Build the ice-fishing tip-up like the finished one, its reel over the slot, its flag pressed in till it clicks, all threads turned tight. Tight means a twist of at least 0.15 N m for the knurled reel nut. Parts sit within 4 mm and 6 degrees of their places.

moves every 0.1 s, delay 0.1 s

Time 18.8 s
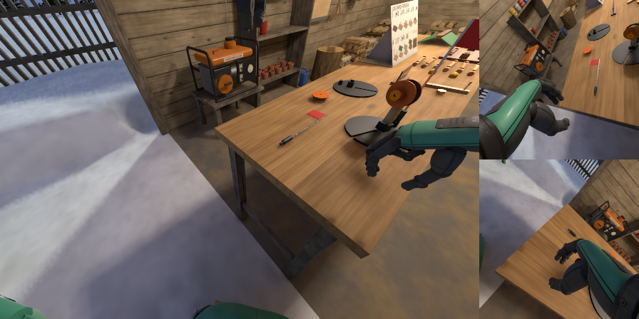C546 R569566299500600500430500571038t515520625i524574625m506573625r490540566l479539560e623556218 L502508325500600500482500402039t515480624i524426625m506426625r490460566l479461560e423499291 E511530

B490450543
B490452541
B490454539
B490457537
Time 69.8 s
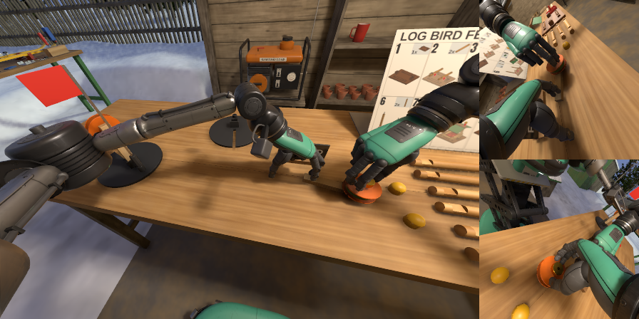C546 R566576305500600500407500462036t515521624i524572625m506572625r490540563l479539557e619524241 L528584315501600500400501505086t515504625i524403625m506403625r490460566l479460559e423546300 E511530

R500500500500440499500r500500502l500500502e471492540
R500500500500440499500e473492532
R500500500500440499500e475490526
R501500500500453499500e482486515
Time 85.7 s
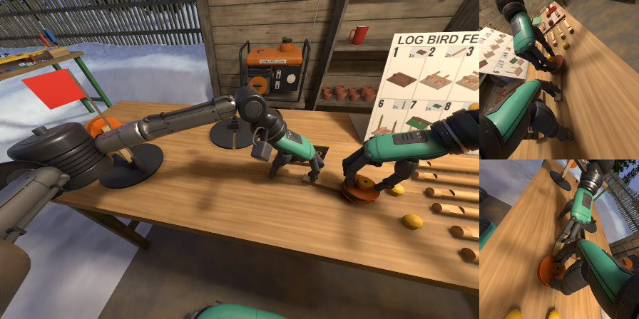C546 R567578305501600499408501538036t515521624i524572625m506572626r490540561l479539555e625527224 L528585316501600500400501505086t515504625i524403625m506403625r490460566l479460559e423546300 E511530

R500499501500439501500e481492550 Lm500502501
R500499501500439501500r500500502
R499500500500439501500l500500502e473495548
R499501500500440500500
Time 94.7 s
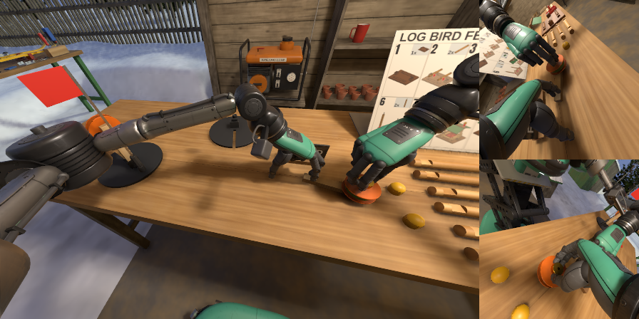C546 R566577305500600499402500482019t515529624i524563625m506564625r490541558l479541553e620521237 L528584315501600500400501505086t515504625i524403625m506403625r490460566l479460559e423546300 E511530

R501501500501555499500t502518494i498491497m499490496r499501499l500501499e511510455
R501501500501552499500t503523492i498488496m499488495 Lm500502501
R501501500501549499500t503527490i497486495m500486494r499501499
R501501500501548499500t503528489i497485495m500485494r500501499 Lm500503501
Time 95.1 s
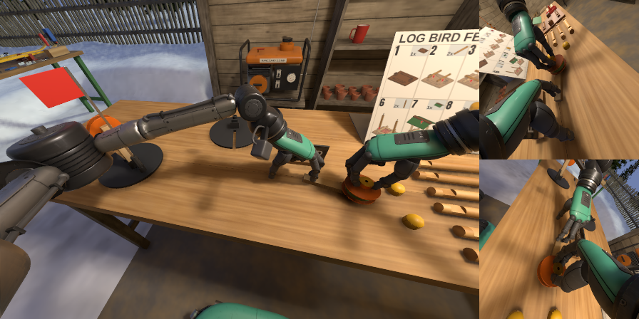C546 R567578305500600499419501558019t515530624i524563625m505564625r490542557l478542551e625525219 L528585315501600500400501505087t515504625i524403625m506402625r490460566l479460559e423546300 E511530

R500501501500547499500
R501501500500548499500e501501503
R501500500501540499500t503526490i498486495m500487494
R501500501501522500500t503524491i498487495m500487495
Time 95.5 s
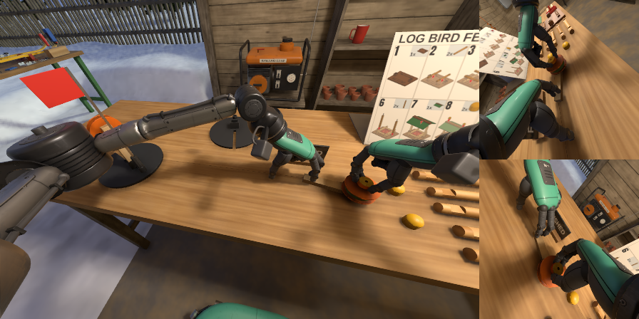C546 R567578305500600499475501597018t515530624i524563625m506564625r490543556l478542551e626527215 L528584315501600500400501505087t515504625i524403625m506402625r490460566l479460559e423546300 E511530

Rt502522492i498488496m500488495
Rt502520493i498489497m500489496
Rt502519494i498490497m500490496 Lm500503501
R501501500499499499500t501511497i499494498m500494498
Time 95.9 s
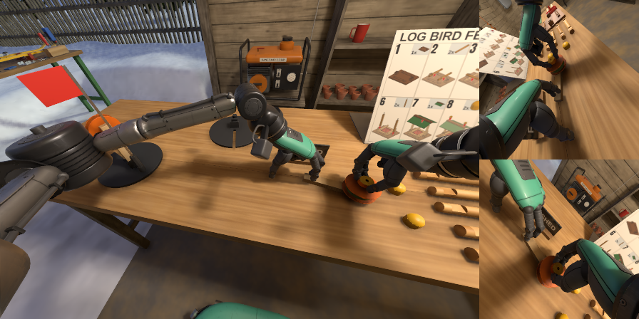C546 R566577305499600500494500600018t515530624i524563625m506564625r490543556l478542551e626526216 L528584315501600500400501505087t515504625i524403625m506402625r490460566l479460559e423546300 E511530

R501501500499498500500t500501500i500499500m500499500
R501501500500493500500t500499500i500501500m500501500
R500501500500484500500t500499500i500502500m500502500
R500501500500473500500t499499500i500502500m500502500
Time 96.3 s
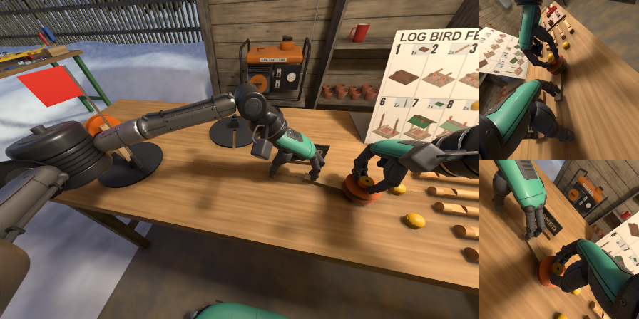C546 R567577305500600500489500599021t516528624i525564625m507565625r490543556l478542551e626526216 L528584315501600500400501505087t515504625i524403625m506402625r490460566l479460559e423546300 E511530

R500501500499462501500t499498500i500502500m500502500 Lm500503501
R500500500499456501500t499493500i499507500m500506500r500498502l500499501
R500500501500453501500t499494500i499508500r500498506l500500503
R500500501501451501500i499508500r500500505l500499504
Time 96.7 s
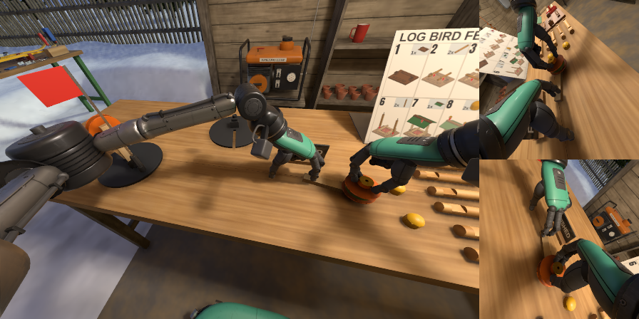C546 R567577304500600499442501582027t515525624i524567625m507568625r490542556l478542551e626528215 L528584315501600500400501505086t515504625i524403625m506403625r490460566l479460559e423546300 E511530

R500500500500447501500t500499500r500500503l501497504e495490532
R500500500500443501500i500501500r500500502l501498505
R499500501500440501500i500498500r500500502e486490548
R499500501500439501500r500500502
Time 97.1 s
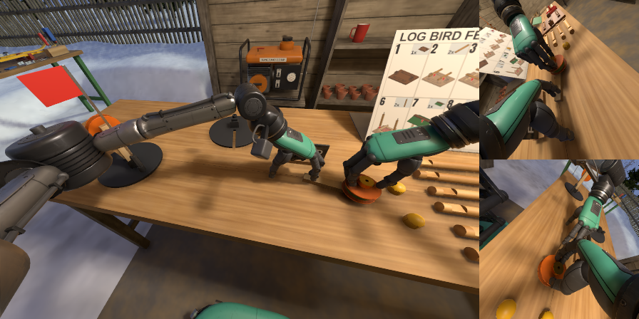C546 R567577305501600500400501508037t515521624i523575625m507572625r490541562l479539557e622524233 L528584315501600500400501505086t515504625i524403625m506403625r490460566l479460559e423546300 E511530

R500500500500439501500r500500502l500500502e477492550
R500500500499439501500r500500502
R500500500499440500500e472495543
R499500500500440500500r500499501
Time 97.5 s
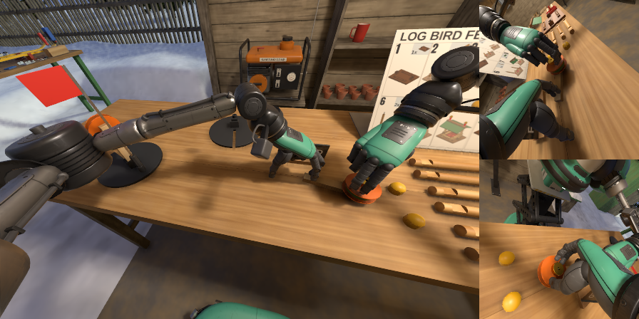C546 R566577305499600500424500436036t515521624i523573625m507572625r490541564l478539559e615522248 L528584315501600500400501505086t515504625i524403625m507403626r490460566l479460559e423546300 E511530

R500500500500439500500r500499501e475495529
R500500500500442499500e477486521 Lm499502500
R500500500500462499500
R501500500500485499500e493493505
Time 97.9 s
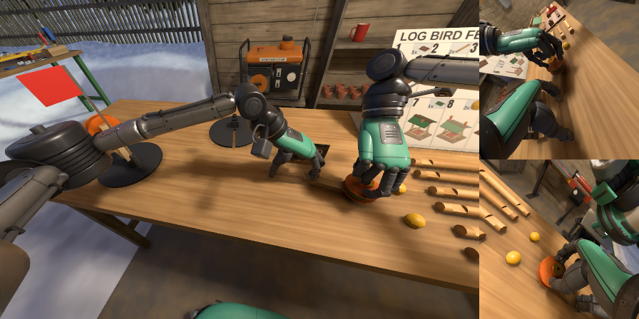C546 R566577304499600500500500400036t515521624i523573625m507572625r490540566l478539560e604519260 L528584315501600500400501505086t515504625i524403625m507403625r490460566l479460559e423546300 E511530

R502501500500497499500
Lm500503501
hold
Rt500502500i500498500m500498500
